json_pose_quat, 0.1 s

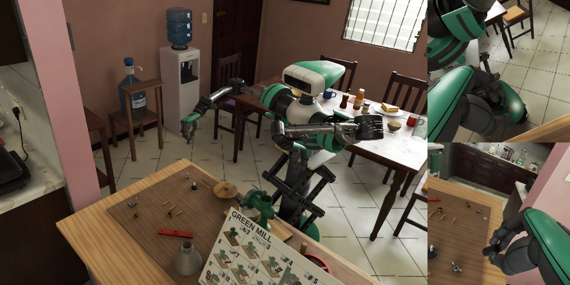R 551 -305 212, 31 34 -89, 95 0 33, 6, tips 14 34 124, 23 56 125, 6 54 125, -11 43 56, -22 42 51. L 356 268 296, -4 29 -96, 98 20 2, 26, tips 15 -26 125, 24 -67 125, 6 -67 125, -10 -40 66, -21 -39 59. Base. Camera 1235 894 1026, -49 -70 -52, -83 56 4
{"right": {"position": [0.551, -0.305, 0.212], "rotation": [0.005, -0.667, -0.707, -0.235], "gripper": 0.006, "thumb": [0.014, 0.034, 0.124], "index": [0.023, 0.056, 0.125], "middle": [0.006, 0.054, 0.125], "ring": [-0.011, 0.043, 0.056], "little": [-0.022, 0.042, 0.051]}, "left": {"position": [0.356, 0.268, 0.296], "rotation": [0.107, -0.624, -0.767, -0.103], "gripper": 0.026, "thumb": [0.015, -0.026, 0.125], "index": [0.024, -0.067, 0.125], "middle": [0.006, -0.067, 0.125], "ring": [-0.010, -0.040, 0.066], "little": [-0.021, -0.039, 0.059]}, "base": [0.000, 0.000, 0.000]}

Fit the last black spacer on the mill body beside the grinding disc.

{"right": {"position": [0.550, -0.304, 0.212], "rotation": [0.004, -0.667, -0.707, -0.234], "gripper": 0.000, "thumb": [0.013, 0.046, 0.120], "index": [0.022, 0.050, 0.123], "middle": [0.005, 0.045, 0.120], "ring": [-0.010, 0.043, 0.055], "little": [-0.021, 0.041, 0.052]}, "left": {"rotation": [0.106, -0.624, -0.768, -0.103], "thumb": [0.015, -0.025, 0.125]}, "base": [-0.003, 0.001, -0.093]}
